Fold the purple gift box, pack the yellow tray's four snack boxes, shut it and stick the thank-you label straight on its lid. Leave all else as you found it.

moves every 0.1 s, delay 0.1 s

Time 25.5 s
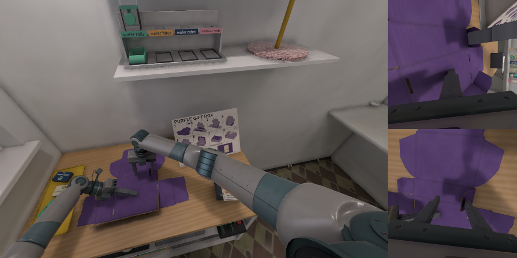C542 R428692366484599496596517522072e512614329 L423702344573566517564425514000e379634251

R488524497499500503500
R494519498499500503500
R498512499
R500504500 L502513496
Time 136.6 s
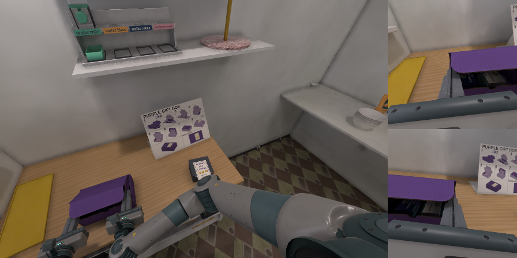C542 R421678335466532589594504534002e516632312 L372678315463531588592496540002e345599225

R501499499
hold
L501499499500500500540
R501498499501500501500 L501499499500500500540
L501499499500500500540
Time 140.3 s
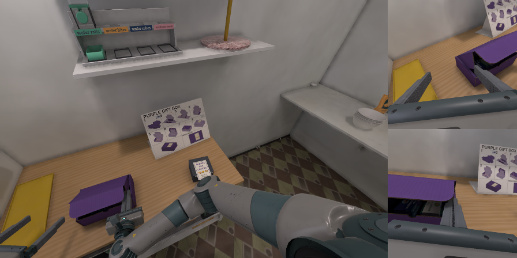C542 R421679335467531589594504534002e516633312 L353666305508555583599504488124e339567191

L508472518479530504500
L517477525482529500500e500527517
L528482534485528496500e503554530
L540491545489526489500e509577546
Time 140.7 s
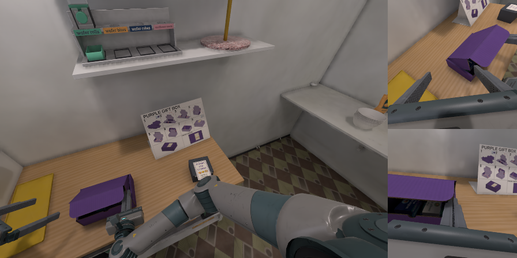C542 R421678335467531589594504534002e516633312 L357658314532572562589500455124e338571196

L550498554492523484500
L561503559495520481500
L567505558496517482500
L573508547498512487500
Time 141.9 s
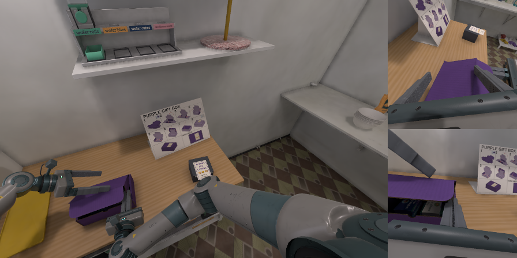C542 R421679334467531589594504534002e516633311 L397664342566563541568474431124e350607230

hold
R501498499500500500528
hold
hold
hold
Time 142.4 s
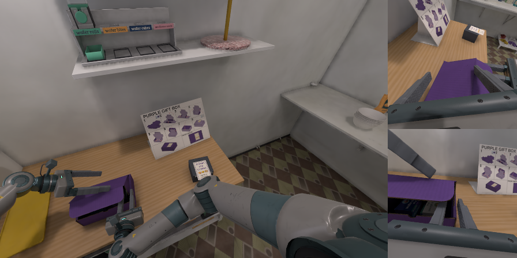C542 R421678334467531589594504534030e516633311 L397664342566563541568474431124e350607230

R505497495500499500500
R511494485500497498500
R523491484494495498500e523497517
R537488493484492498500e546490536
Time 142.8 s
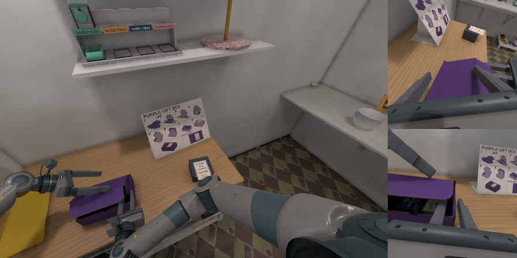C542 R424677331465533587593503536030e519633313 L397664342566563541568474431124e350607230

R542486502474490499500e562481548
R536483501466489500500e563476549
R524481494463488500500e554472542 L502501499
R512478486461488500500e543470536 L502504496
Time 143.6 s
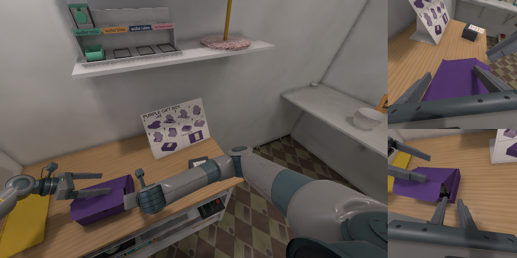C542 R434667322450582527582536544030e546617337 L397667340566563541568474431125e350608229

R459505444467491501500e471501495 L503510496
R452510443472492501500e461507487 L499507504
R451513454478494501500 L495506512
R454516470486496500500 L493507519
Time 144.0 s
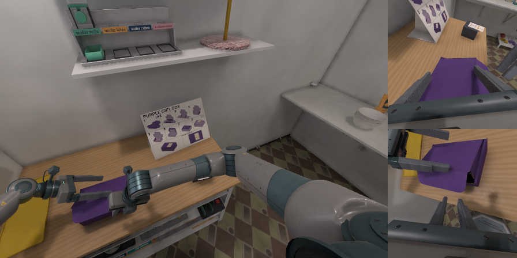C542 R419670305448585493578551537030e535619334 L397670340566563540567474431125e351610230

R462517485492498500500 L494513520495500499500
R472513495 L495522517483499494500
R481509499 L496528512472499490500
R489505500 L498527509468499489500
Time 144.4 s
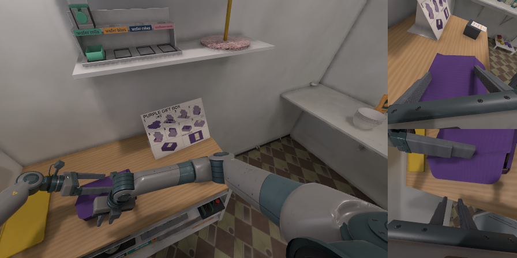C542 R408675301449585486577553535030e526620329 L395676347570564531565460436124e356612243

R495502500 L500527502468500489500
L503530495470500490500
L504532492477500492500
R498501502500500500500
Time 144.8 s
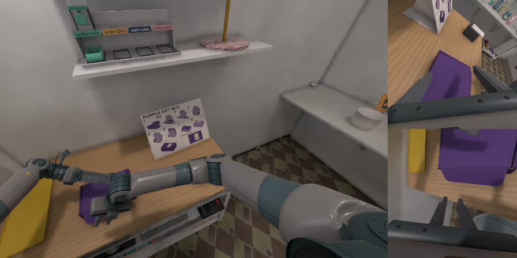C542 R405676302448584486577553535030e522621330 L391675352576563517561440448119e360610263

hold
R498501502 L498502502500500500500
hold
hold
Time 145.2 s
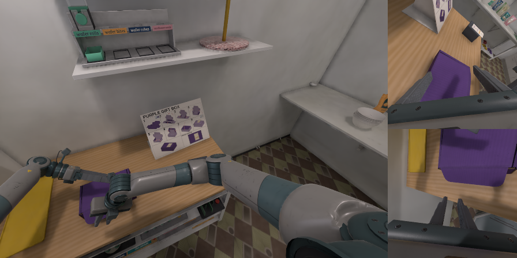C542 R405676302448584486577553535030e523621329 L392674352575563518561442446122e360610260

L499503500496499498496
hold
hold
hold
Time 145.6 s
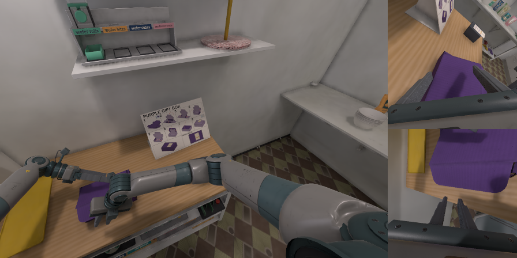C542 R406676301448584486577553535030e525621328 L392676351576563517561440448118e362610259

hold
L502498499
hold
hold
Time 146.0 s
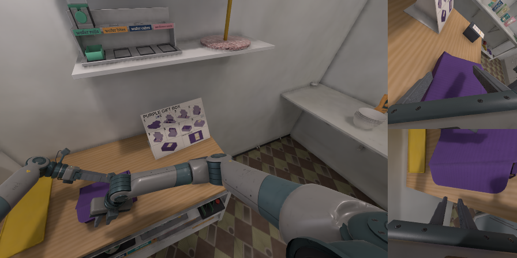C542 R406676301448584486577553535030e525621328 L393675351576562517561440448118e362610260

hold
R502501500500499500500 L499498502500500500506
R502503502500498500500 L496500505
R503507505500497500500 L496514506500496501500
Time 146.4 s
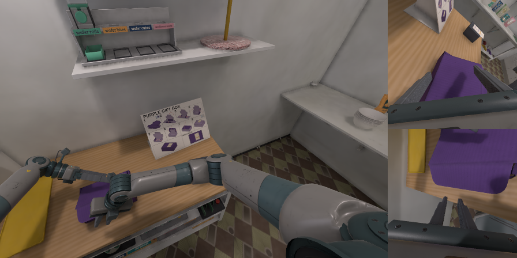C542 R407676301448584486577553536030e525621328 L392675352577562517560439448124e362610261

R504509507500496500500 L498528504499493502500
R505510508500496500500 L501531499497493501500
R505510508500496500500 L503523496496496500500
R505509507500496500500 L504514495497498499500
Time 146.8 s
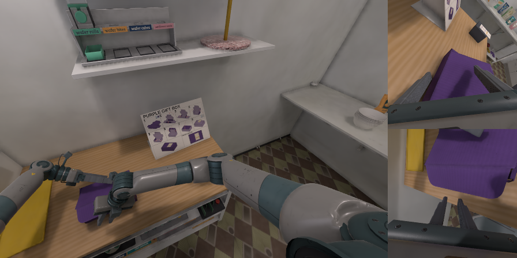C542 R408679304449584483575553539030e526620329 L391684353575563520564439454124e365613262

R504507505500497500500 L503508495
L502504497499500500500
hold
hold
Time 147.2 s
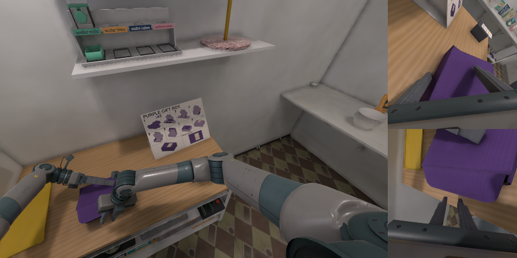C542 R408681305450584482574553541030e526620329 L392687352576563519564437455124e366613263

hold
R497497509500499500500 L502498499499500501500
R492495517 L501497499499499500500
R489494522 L501496499498499500500
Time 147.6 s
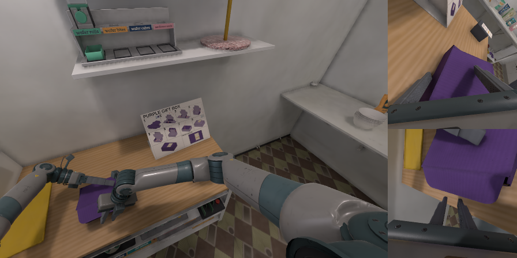C542 R407681308450585481574553541030e525619330 L392686352575563519564437456124e366613263

R490496521 L500496500498499499500
R491497521 L501496499498500499500
R491497521 L502498499497501500500
R490497522e488489502 L502500498497501500500
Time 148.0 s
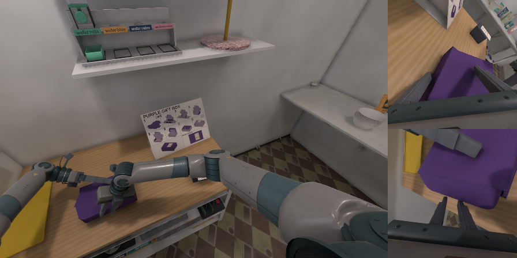C542 R404681314451585480574553541030e522617330 L391684353577561518563434459125e366612265

R490497522 L502501498
R491496522 L501501498498501501500
R492497519 L501501498498501501500
hold
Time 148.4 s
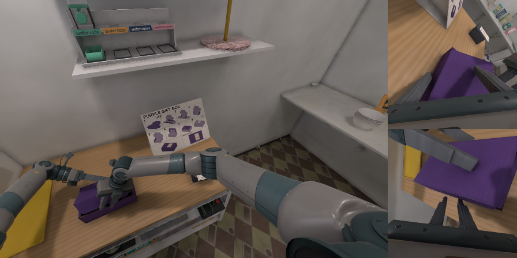C542 R400681320450585480574553541030e519614330 L391684353578561516561432461124e368612268

R497497507
hold
hold
R501497501
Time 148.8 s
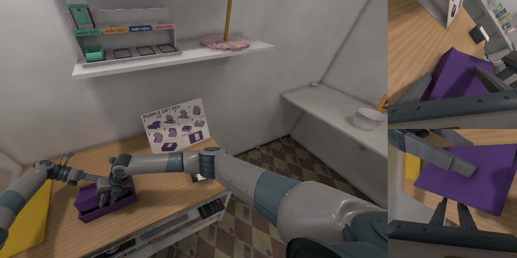C542 R400681322450585481574553541030e518614330 L391684353578561515561431461124e368611268

hold
L502502498502500502500
R501498502 L502504498504500503500
R501499502 L503506497505500504500
R501500501 L503507497506500504500
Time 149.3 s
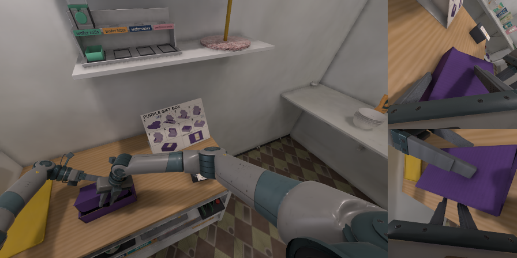C542 R400681322450585481574553541030e518614331 L391685353577562517563434459124e367612266

R502500499 L503507496508500505500
R503500497 L503506495511501506500
R508497493 L504505494515501508500
R516492489 L504504493518501509500
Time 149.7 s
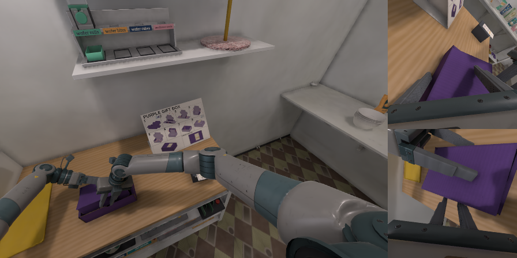C542 R400681321450585481574553541030e519614331 L392687352573564523566442453124e364615257

R534486491504498499500 L504503493520500511500
R558480497508495498500e547491524 L504501493522500512500
R578480511515491496500e561483531 L504500495520500510500
R590483523522488495500e567476532 L503502496515500507500
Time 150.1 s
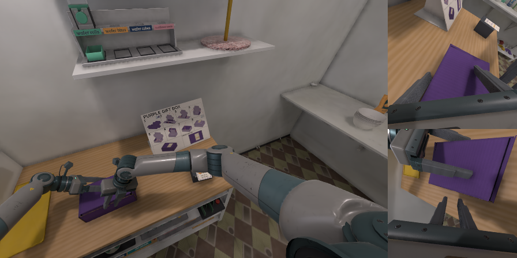C542 R413676320452586485573549547030e533612337 L393689350565565538572462441124e360617243

R594490528528484493500e566473528 L502503498508500504500
R596497527534480491500e562473522
R595502522539477490500e558477515 L501497499
R595504518542476489500e556482509 L501487499501500501500
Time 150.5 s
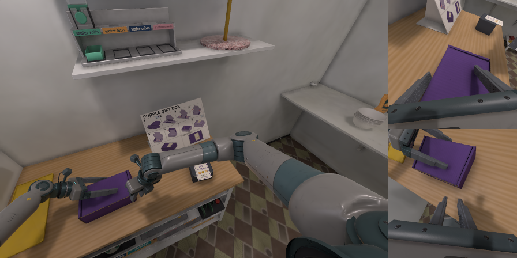C542 R443673328459591507565524572030e555604345 L392689350563564544573471438124e359618239

R593504516543475489500 L497476497499504507500
R592503515544475489500 L491467495496510516500
R591502515544475489500e560496492 L484467493493515525500
R591501514544475489500e564496487 L479473492491519530500
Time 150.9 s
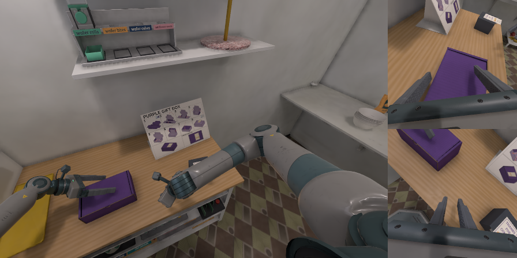C542 R474675334463584541541475588030e575602345 L391682349558571539571477434124e353610241

R588499513543476489500e566496483 L476479492490520532500
R584498510542477490500e569496477 L474482492490520532500
R580499510541478491500e579498465 L474482493490519531500
R577501513540478491500e590499450 L474481493490519531500
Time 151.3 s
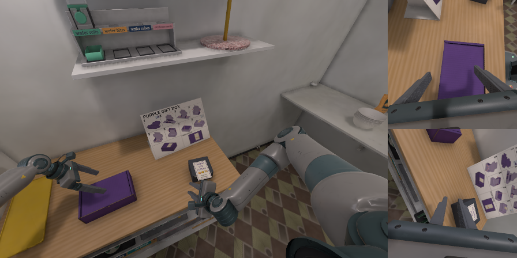C542 R503675339457561566512431571030e599600337 L383675346535592519560494420124e350598250

R568504517537479491500e586499443 L475481493490518530500
R543510524528484493500e559502454 L479483494492516526500
R518513527517490496500e529505472 L484486496494512520500
R501510521e509506488 L489492498496507512500
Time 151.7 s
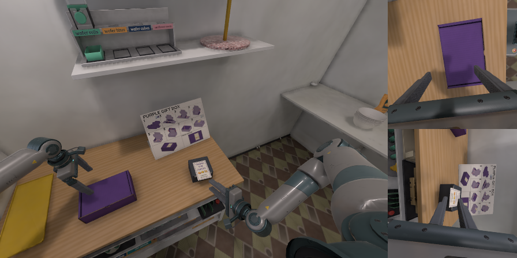C542 R522678346446538575492409540030e620601321 L374669344505600505543502410124e350592259

R497505511
hold
hold
hold
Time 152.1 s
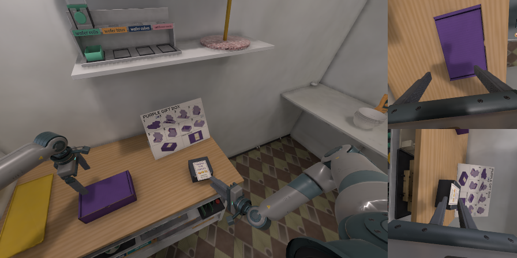C542 R522680350445536575490407536030e622602320 L372668344498600502539503408124e351591261

R501499499
hold
R499500500 L501501499
hold
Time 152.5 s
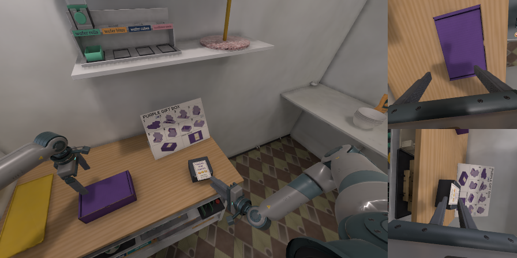C542 R522680350445535575490407536030e621602320 L372668344498600502539503408124e351591261

L500501498
R500499499
hold
hold
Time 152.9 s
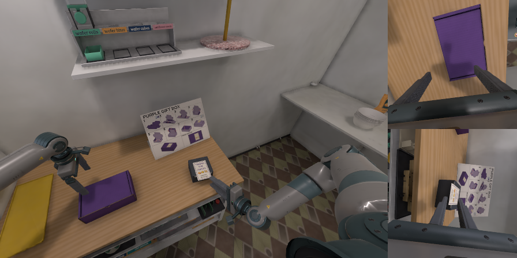C542 R522680350445535575490407536030e621602320 L372668344498600502539503408124e351591261

R497502504 L501499499500500500460
R494505509 L501500499500500500460
R489508516 L501501499500500500460
R486510520 L500502499500500500460
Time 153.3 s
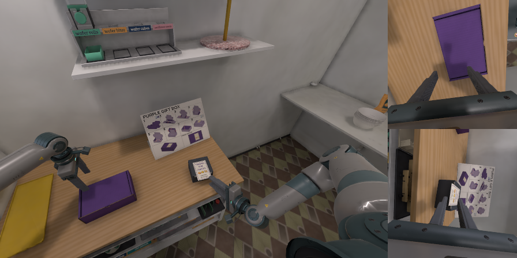C542 R520682353445535575490407536030e619603321 L372669344498600502539503408076e351591261

R486510520 L500501499500500500460
R489508516 L500501499500500500460
R493505509 L500500499500500500464
hold
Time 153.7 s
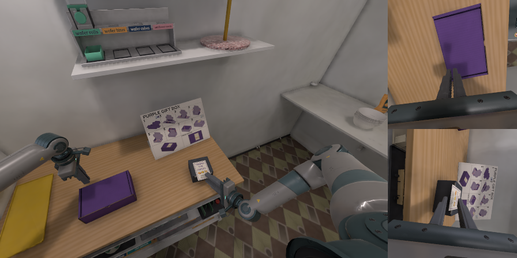C542 R516685359445535575490407536030e615605323 L372669344498600502539503408000e351591260

hold
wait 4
L500498499
hold
hold
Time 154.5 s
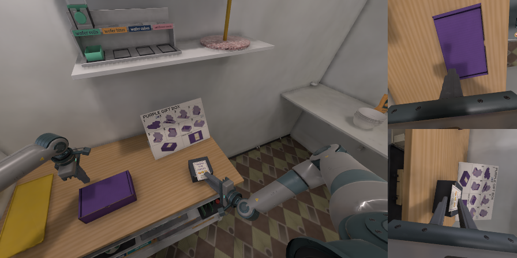C542 R516685359445536575490407536030e615605323 L372669344498600502539503408000e351591261

hold
R500499499500500500470
hold
hold
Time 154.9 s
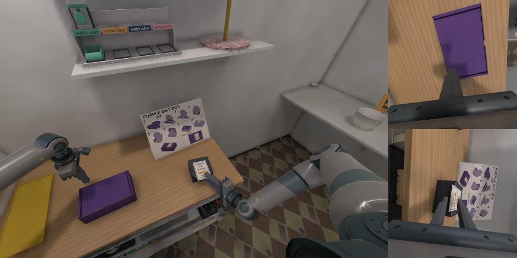C542 R516685359445535575490407536004e615605323 L372669344498600502539503408000e351591261

hold
R501505498
R501503498e498497504
R501498497e500493505
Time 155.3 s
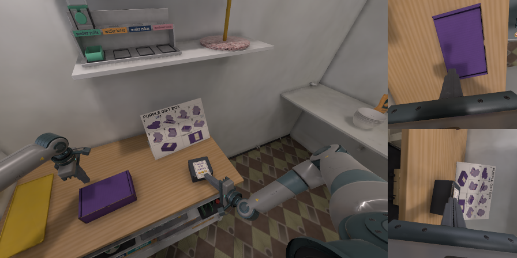C542 R516683360444533576491407534000e615605324 L372669344498600502539503408000e351591261

R501488497496500498500
R501476497495500498500
R501464497495500498500
R499457498494500498500e514468507
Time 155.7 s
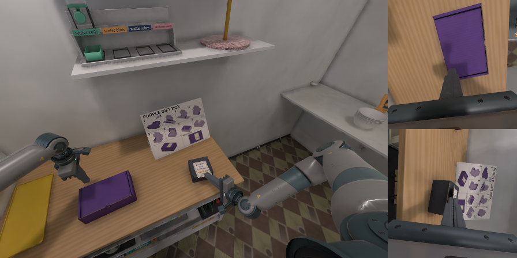C542 R516677359445538575489408539000e618599324 L372669344498600502539503408000e351591260

R490450501492499498500e508462514
R477445501490499498500e497461522
R460446496492498498500e481471529
R445450490495497498500e461485534
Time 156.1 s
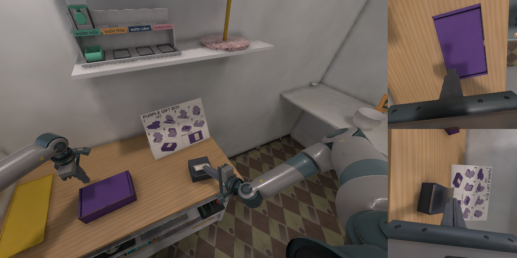C542 R509660359446547570487413548000e618588331 L372669344498600502539503408000e351591261

R435455485497496499500e448492538
R430459484498496499500e436496539
R427468483498496500500e426500536
R424477483499496500500e418503532
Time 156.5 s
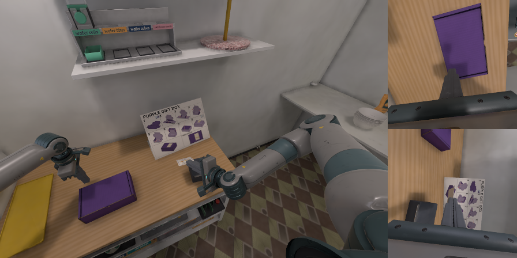C542 R487646355443550566483415550000e599586343 L372669344498600502539503408000e351591261

R421488482499496500500
R420494482499496499500
R420498481498496499500e416509512
R420500481498496499500e418506507
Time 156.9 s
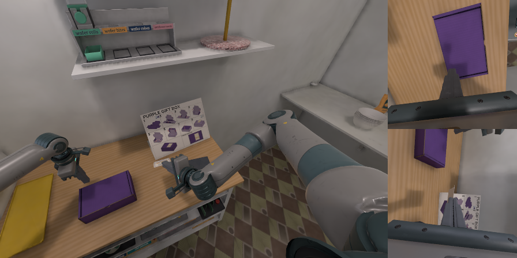C542 R460644349441551562480416550000e570589350 L372669344498600502539503408000e351591260

R420500481498495500500e421503502
R420501481498495500500e424503497
R422505482498495500500e428504492
R423512482498496499500e431509486
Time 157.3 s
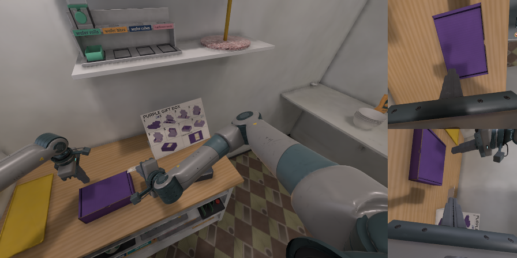C542 R433645343438553558477417551000e543591350 L373669344498600502539503408000e352591260

R427523483498496499500e437515480
R430534483498496500500e442521475
R434542485498496500500e446524471
R440545486499496500500e451524469
